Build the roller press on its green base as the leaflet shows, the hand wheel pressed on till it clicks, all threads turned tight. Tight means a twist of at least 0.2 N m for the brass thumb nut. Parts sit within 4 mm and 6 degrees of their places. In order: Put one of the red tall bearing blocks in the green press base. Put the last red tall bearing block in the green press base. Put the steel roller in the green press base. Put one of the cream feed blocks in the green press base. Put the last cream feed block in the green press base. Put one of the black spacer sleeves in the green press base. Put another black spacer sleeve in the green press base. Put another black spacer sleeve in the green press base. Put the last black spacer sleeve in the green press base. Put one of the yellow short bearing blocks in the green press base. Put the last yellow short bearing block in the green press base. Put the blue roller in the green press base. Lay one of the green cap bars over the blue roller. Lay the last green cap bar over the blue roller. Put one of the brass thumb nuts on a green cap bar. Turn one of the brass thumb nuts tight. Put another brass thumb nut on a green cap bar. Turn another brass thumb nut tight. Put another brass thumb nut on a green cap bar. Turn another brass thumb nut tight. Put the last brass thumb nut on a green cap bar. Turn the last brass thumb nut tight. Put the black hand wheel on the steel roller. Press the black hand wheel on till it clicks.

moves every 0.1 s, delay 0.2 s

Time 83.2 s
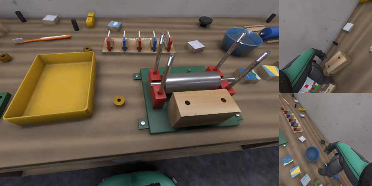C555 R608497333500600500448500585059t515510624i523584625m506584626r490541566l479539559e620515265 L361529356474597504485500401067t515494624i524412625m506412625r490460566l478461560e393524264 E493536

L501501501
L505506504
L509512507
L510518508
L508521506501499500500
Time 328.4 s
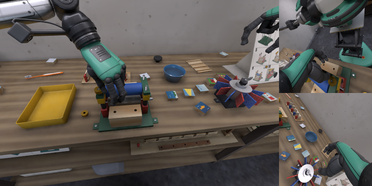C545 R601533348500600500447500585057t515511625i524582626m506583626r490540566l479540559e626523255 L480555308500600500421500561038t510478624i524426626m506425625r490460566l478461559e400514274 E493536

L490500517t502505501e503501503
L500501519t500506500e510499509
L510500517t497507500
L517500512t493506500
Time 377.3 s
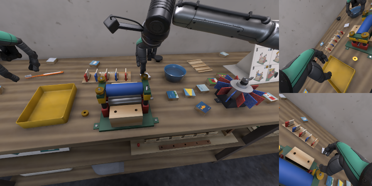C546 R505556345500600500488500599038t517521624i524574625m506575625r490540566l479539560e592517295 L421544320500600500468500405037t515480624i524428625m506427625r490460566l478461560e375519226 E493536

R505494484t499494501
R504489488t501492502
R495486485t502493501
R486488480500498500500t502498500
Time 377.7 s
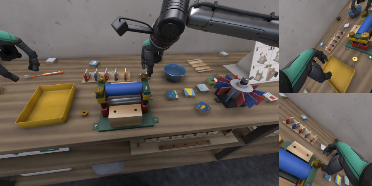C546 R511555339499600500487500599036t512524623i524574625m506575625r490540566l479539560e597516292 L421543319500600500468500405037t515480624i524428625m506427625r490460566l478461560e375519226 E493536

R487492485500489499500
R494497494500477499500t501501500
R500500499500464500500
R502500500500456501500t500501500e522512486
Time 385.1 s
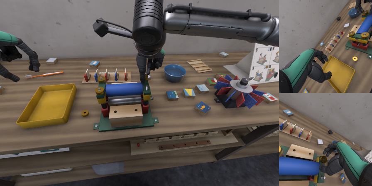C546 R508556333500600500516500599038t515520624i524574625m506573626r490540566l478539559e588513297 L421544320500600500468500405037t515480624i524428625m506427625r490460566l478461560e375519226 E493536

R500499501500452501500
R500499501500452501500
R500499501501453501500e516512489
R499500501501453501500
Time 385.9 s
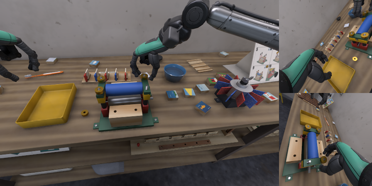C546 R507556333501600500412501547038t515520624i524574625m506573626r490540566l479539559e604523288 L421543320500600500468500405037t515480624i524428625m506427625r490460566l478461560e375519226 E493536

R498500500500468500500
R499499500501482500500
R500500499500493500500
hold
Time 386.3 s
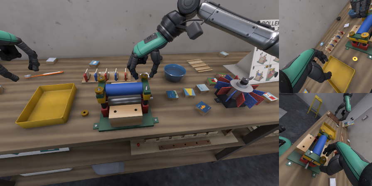C546 R507556334500600500400500492038t515520624i524574625m506573626r490540566l479539559e598526293 L421543320500600500468500405037t515480624i524428625m506427625r490460566l478461560e375519226 E493536

R500500500
R500500500t500503500i500497500m500497500
R502500499t500508500i500492500m500491500
R504499497t500503500i500496500m500497500
R503499497t501516496i499493498m500492497r500500499l500500499
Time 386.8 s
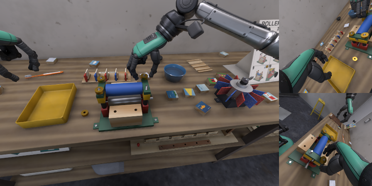C546 R507556334500600500401500485037t515521624i524573625m506573626r490540566l479539559e597527293 L421543320500600500468500405037t515480624i524428625m506427625r490460566l478461560e375519226 E493536

Rt500501500i500498500m500497500r500499500l500500501
Rt500502500i500496500m500498500r500499500l500500501
Rt500495501m500501500
R501500500t500502500i500499500m500497499r500501500
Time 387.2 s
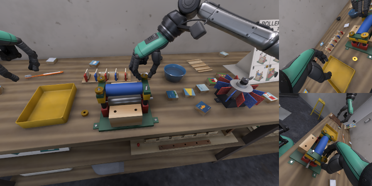C546 R508556333500600500401500486021t515530623i523565624m506567625r490540566l479539559e598527293 L421543320500600500468500405037t515480624i524428625m506427625r490460566l478461560e375519226 E493536

Rt502525491i498489496m499486495r500501498l500500498
Rt505543479i497480492m499478490r500500497
R501500500500502500500t507548470i496475488m499473485r500500497l501500497
R500499500500509500500t507546471i497476489m499474486r500500497l501501497
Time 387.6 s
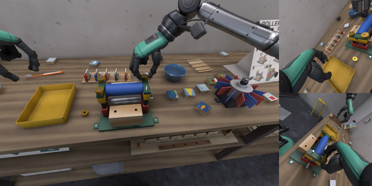C546 R508556333500600500401500485019t515531624i523563625m506566625r490540566l479539560e598527293 L421543320500600500468500405037t515480624i524428625m506427625r490460566l478461560e375519226 E493536

R500499500500519500500t506544473i494479491m499473486r500500497
R499499500501529500500t503539477i492492496m501475488r500500497l500500498
R499499501501536500500t501532484i493493498m502478491r500500497l500500498e516489487
R499499503500539500500t500525489i496494498m501481492l500500498
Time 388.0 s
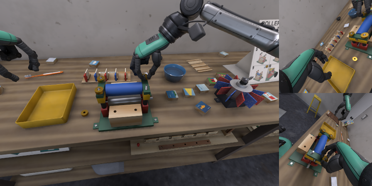C546 R508556333500600499400500498009t518535622i528554622m503565625r490540562l479540556e600526291 L421543320500600500468500405037t515480624i524428625m506427625r490460566l478461560e374519226 E493536

R500499504500540500500t499518493i498497499m499484493r500501497l500501498
R501500504500540500500t498512496i498500500m500486495l500501498
R502499504500539500500t497508498i499502501m500489496l500501498
R502499504500534500500t497507498r499501499l500501498e494487503
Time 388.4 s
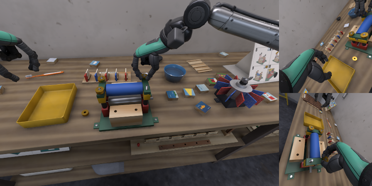C545 R508556332500600499409500541012t517535623i524557623m506567626r490540559l479540554e605523287 L421543320500600500468500405037t515480624i524428625m506427625r490460566l478461560e375520227 E493536

R503500503501527500500t497510497i499499499m500486494
R503500503501516500500t497512496i498497499m500485494r500501499
R504500503500507500500t498515495i498495498m500484493r500502499
Rt499521492i498493498m500482492
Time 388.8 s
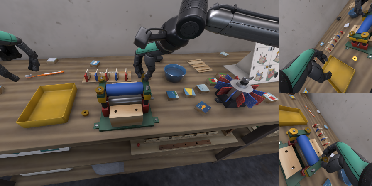C546 R507556332500600500440500580015t517533623i524560625m506567626r490541557l478541551e604518288 L421544320500600500468500405037t515480624i524428625m506427625r490460566l478461560e375519226 E493536

Rt499522491m500481491
R504499502500502499500i498492497m499480491
R504499502500509499500t498521492
R504500502500518500500t498520492m499482492
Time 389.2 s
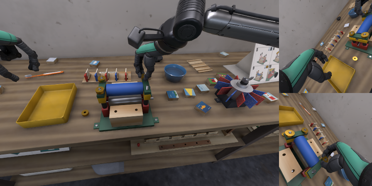C546 R507556332499600500447500585014t517534623i524559624m507566626r490543556l478542551e603518288 L421544320500600500468500405037t515480624i524428625m506427625r490460566l478461560e375519226 E493536

R504500502500527500500t497519493i498494498m500481492
R504499502500533499500t497518493m500483492
R505499501500531499500t497517494i498495499m500484493
R505500501500525499500t497516494
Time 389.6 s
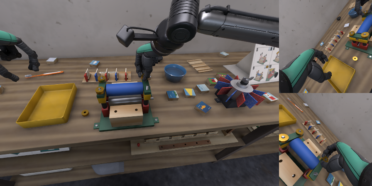C546 R507556332499600500467500594014t517534623i524559624m506566626r490543556l478542551e600516290 L421544320500600500468500405037t515480624i524428625m506427625r490460566l478461560e375519226 E493536

R506500501500515500500m500483493e490494504
R506500500t498515495i498496499m500484494
Rt498514496i499498499m500485494
R506500500t498512496
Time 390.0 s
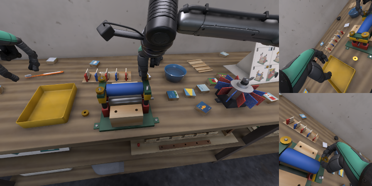C546 R507556332499600500499500600014t515534623i524558624m506567626r490543556l478542551e593514294 L421544320500600500468500405037t515480624i524428625m506427625r490460566l478461560e375519226 E493536

Rt499509497i499499499m500489496
Rt499503499i499499500m500496499
Rt500499500i500500501m499500500
Ri500501500m500501500
Rt500498500i499502500m500501500
Rt500498500i499503500m500502500
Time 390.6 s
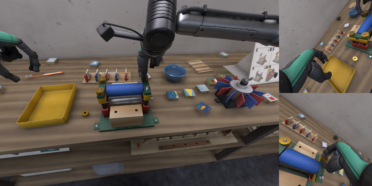C545 R507557333499600500500500600016t515533624i525560625m507568627r490543556l478542551e593514294 L421544320500600500468500405037t515480624i524428625m506427625r490460566l478461560e375520226 E493536

Rt500494500i499508500m500504499r500499501l500499501
Rt500490500i499513500m500508498r500499502
Ri499512500m500504499r500498506l501498505
Ri499506500m500500499r500499504l501499504
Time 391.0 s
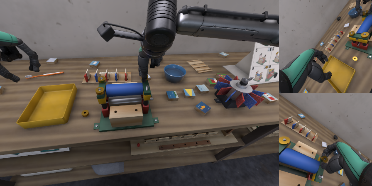C545 R507557333499600500501500600024t515530624i525565625m506571627r490543556l478541551e593514294 L421544320500600500468500405037t515480624i524428625m506427625r490460566l478461560e375520226 E493536

Ri499500500r500499507
Rt500499501i500498500m500498500l501499503
Rr500499503
Rr500500502l500499503
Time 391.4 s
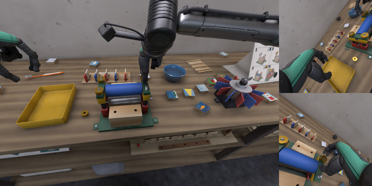C545 R508557333499600500501500600038t515521624i524575625m507574625r490541562l479540555e593514294 L421544320500600500468500405037t515480624i524428625m506427625r490460566l478461560e375520226 E493536

R500499500500498500500r500500501
R500499500500488500500
R501500500500476500500
R502500501500463500500
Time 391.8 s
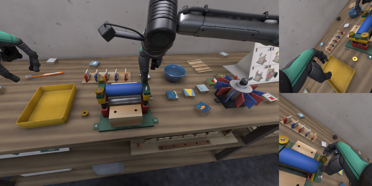C545 R507557333499600500501500600038t515521625i524574625m507573625r490540566l479538558e593514294 L421544320500600500468500405037t515480624i524428625m506427625r490460566l478461560e375520226 E493536

R502500501500455500500e526513484
R501500502501450500500
R500500502501450500500
R500498502500457501500
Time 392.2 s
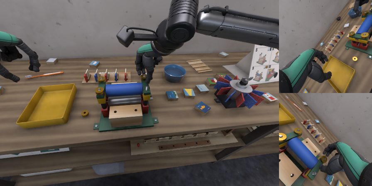C546 R508556333500600499455501589038t515521625i524573625m507573625r490540566l478538559e601518289 L421544320500600500468500405037t515480624i524428625m506427625r490460566l478461560e375520226 E493536

R500499501500467501500e501506500
R500500500500481501500
hold
R500500500500499500500
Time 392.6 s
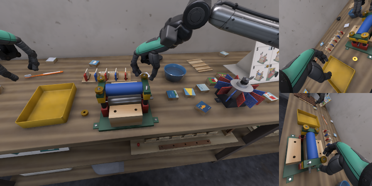C546 R508556333500600500412500548038t515521625i524573625m507573625r490540566l478538559e605522287 L421543319500600500468500405037t515480624i524428625m506427625r490460566l478461560e375519226 E493536

hold
R500500499t500504500i500498500m500497500
R500500498t500509500i500492500m500492500
R500500497t500506500i500489500m500489500
Rt500505500i500495500m500495500
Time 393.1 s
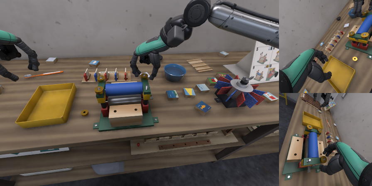C546 R507556333500600500409500542037t515522625i524573625m507573625r490540566l478538559e605522287 L421543319500600500468500405037t515480624i524428625m506427625r490460566l478461560e375519226 E493536

Rt500505500i500495500m500498500
Rt501514496i499494498m499493497r500500499l501501500
Rt503531487i498485495m499484493r500500497l501501498
Rt504534483i497483493m499482491
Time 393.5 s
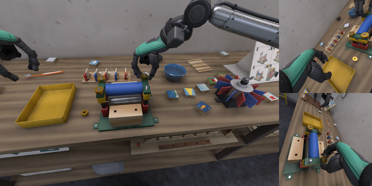C546 R507556333500600500409500542022t515528625i524565626m507566626r490540566l478538559e605522287 L421543319500600500468500405037t515480624i524428625m506427625r490460566l478461560e375519226 E493536

Rt503525490i498488496m500486494r500500497l501500497
Rr500500497
R500499500500501500500t504528488i497487495m500485493r500500497l500500498
R500499499500509500500t503521492i498490497m499488495r500500497l500500498
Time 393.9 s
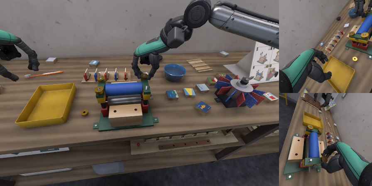C546 R507556332500600500409500542017t515532624i524563625m506564625r490540563l479539557e605522287 L421543319500600500468500405037t515480624i524428625m506427625r490460566l478461560e375519226 E493536

R500499499500519500500t503520493i498491497m499489496r500500497l500500498
R500499499500528500500l500501498
R500499500500535500500t505523492i497490497m500488495r500501497l500501498
R500499500500538500500t506524491i497488496m500486494e491487505
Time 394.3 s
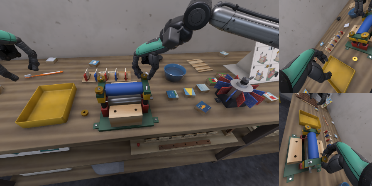C546 R507556332500600500415500553018t514531624i524563625m506565625r490540560l479539554e605521286 L421543319500600500468500405037t515480624i524428625m506427625r490460566l478461560e375519226 E493536

R500499500500538500500t507525490l500501499
R500499500500533500500r499501499l500501499
R500499499500526500500
R501499500499515500500t510524491r499501499l500501499
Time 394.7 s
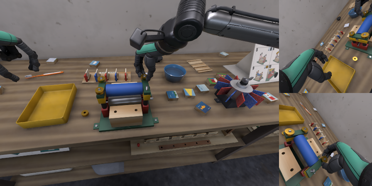C546 R507557333500600500451500587018t511531624i524563625m506565625r490541557l479541552e603518288 L421544320500600500468500405037t515480624i524428625m506427625r490460566l478461560e375519226 E493536

hold
R502499500500502500500t506524490m499484493r500501499
hold
hold
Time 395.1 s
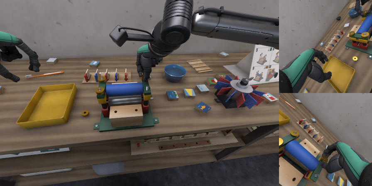C546 R507557333500600500473500596017t515532623i524562625m507566625r490542556l478542551e599516291 L421544320500600500468500405037t515480624i524428625m506427625r490460566l478461560e375519226 E493536

R502499500499508500500
R502499500499518500500e488491506
R502499500499527500500t505525490i498489496m499483492r500501500
R502499499499532500500
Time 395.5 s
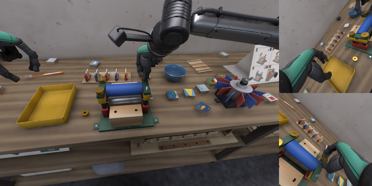C546 R507557333499600501474499597016t515533623i524562625m507566625r490543556l478542551e598516292 L421544320500600500468500405037t515480624i524428625m506427625r490460566l478461560e375520226 E493536

R502499499499530500500
R503499499500525499500
R504499499500515499500
Rt508523491i498491497m498481492
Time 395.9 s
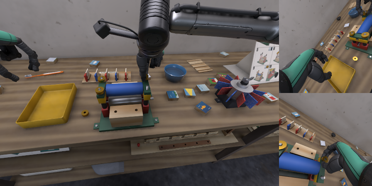C546 R507556332499600500516500599016t513533623i524561624m507567626r490543556l478542551e589512296 L421544320500600500468500405037t515480624i524428625m506427625r490460566l478461560e375519226 E493536

hold
hold
R504500498499510500500t510522492i498492497
R504500498499519500500e484488503
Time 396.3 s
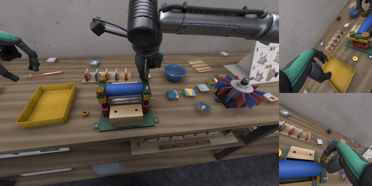C546 R507556333500600501528499596016t512533623i524560624m507567626r490543556l478542551e586511297 L421544320500600500468500405037t515480624i524428625m506427625r490460566l478461560e375519226 E493536

R503500498498528500500e476475501 Le500500499
R503500497498532500500e471467498
R503500496499531500500t511522492i498493497m498482492e472471497
R502500496499525500500e477477496
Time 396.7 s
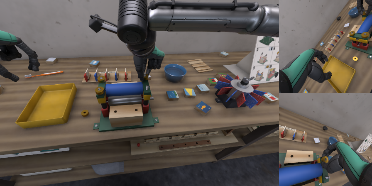C546 R507556333499600501548500588017t512532623i524560624m507567626r490543556l478542551e580507298 L421544319500600500468500405037t515480624i524428625m506427625r490460566l478461560e375519226 E493536

R503500496498515499500t508522492i497490497m499480492e486486497
Rt501520492i497490497m499478491
Rt495519491i498491497m499482493
Rt493514494m499484494
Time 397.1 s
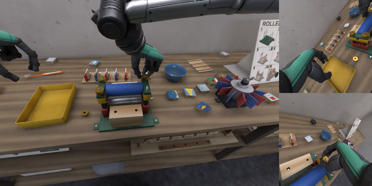C546 R507556333500600501574499567008t524539622i524558624m506567625r490543556l478542551e571497296 L421544319500600500468500405037t515480624i524428625m506427625r490460566l478461560e375519225 E493536

Rt494511496i499495498m500486495
Rt492503499i499499499m500490496r500499502l500499501
Rt490490502i500508501m500499498r500499503l501498505e500494497
Rt490480503i501513501m500505499r500498508l501499506
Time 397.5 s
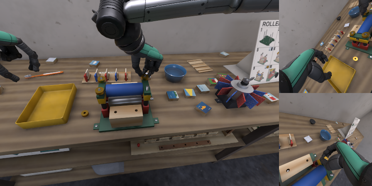C546 R507556334500600501575499566003t525544621i524557624m506566626r490543556l478542551e571497296 L421544320500600500468500405037t515480624i524428625m506427625r490460566l478461560e375519225 E493536

Rt489479503i501513501m500505499r500499505l501498507
R502500495t488482502i500509501m500505500
Rt497493501i499503501m500502501r500500502
Rt500499500l500500501
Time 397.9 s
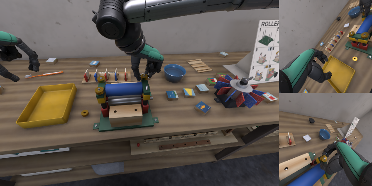C545 R507556333500600500575499566031t516524624i525570625m506571625r490541563l479539558e570496296 L421544320500600500468500405037t515480624i524428625m506427625r490460566l478461560e375519226 E493536

Rt502503500m500499500r500500502
Ri500499500e499496498
R500499499r500499501
Rr500499501e498492496
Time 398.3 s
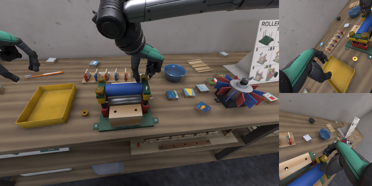C546 R507556333500600500575500566035t515521624i524572626m506572626r490541565l478539559e570496296 L421544320500600500468500405037t515480624i524428625m506427625r490460566l478461560e375519226 E493536

hold
Rr500500501e498492496
R500499499e498492496
Re498493496
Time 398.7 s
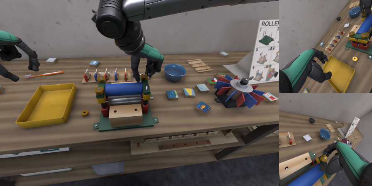C546 R507556333500600500575500566034t515522624i524571626m506571625r490540566l478539559e569493295 L421543320500600500468500405037t515480624i524428625m506427625r490460566l478461560e375519226 E493536

R500499500500498500500
R500500500500490500500
R500499500500479500500
R501500500501468501500
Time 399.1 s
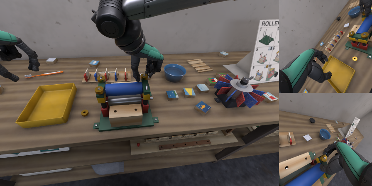C546 R507556333500600500574500568034t515522624i524571626m506571625r490540566l479539559e569490294 L421543320500600500468500405037t515480624i524428625m506427625r490460566l478461560e375519226 E493536

R501500500501461501500
R502500499501457500500
R501500499500456500500
R501499500500456500500
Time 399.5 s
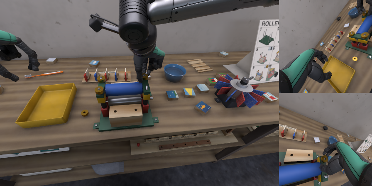C546 R507556332500600500535500594034t515522624i524571626m506571625r490540566l479539559e579492292 L421543320500600500468500405037t515480624i524428625m506427625r490460566l478461560e375519226 E493536

R501500501501458500500e536519488
R501500501501464500500
R501500500500471501500
R501500500500483501500
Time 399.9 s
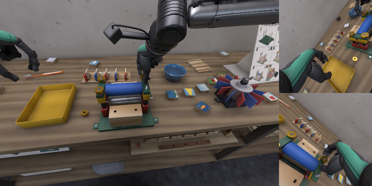C546 R507556332500600500475500597034t515522624i524571626m506571625r490540566l479539559e595499287 L421543320500600500468500405037t515480624i524428625m506427625r490460566l478461560e375519226 E493536

hold
hold
hold
hold
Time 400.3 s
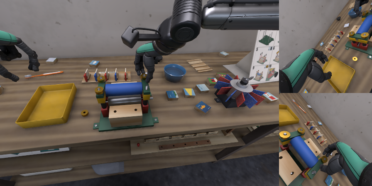C546 R507556332500600500455499590034t515522624i524571626m506571625r490540566l479539559e601503285 L421543320500600500468500405037t515480624i524428625m506427625r490460566l478461560e375519226 E493536

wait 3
R500500501t500505500i500494500m500495500
hold
R500501501t500505500i500494500m500495500
Rt500504500i500495500m500495500
Rt500504500m500499500
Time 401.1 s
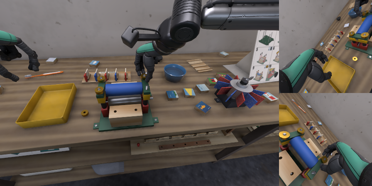C546 R507556333499600500456500590029t515525624i524568626m506569625r490540566l479539559e601503285 L421543320500600500468500405037t515480624i524428625m506427625r490460566l478461560e375519226 E493536

Rt500502500m500499500
Rt501519494i498489496m500490496r500500498l500500499
R501499500500502500500t504535484i497481492m499481491r500500497l501500497
R501499500500510500500e494492501
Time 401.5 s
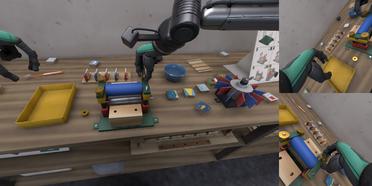C546 R507557333499600500456500590021t515529625i524564626m506566626r490540566l479539559e601504285 L421543320500600500468500405037t515480624i524428625m506427625r490460566l478461560e375519226 E493536

R500499500500520500500t504531487i497483494m499483493r500500497l501501497
R500499500499531500500t504532486i496482494m500483493r500500497
R500499500499538500500t506530487i496483494m501484493l500500498e470483511
R501499500500536499500t508525490i497486495m501486494r500500497l500500498
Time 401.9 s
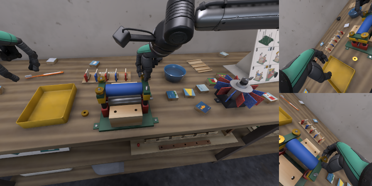C546 R507557333499600500473500596016t512532624i524561625m505564625r490540562l479540556e599501286 L421544320500600500468500405037t515480624i524428625m506427625r490460566l478461560e375519226 E493536

R503499499500529499500t512518494i498491497m500489496l500500498
R503499499500517500500t515513497i498494498m499491497r500501497l500501498
Rt515510498i498495498m499493498r500501497l500501498
Rt512507499i498495498m500494498l500501498
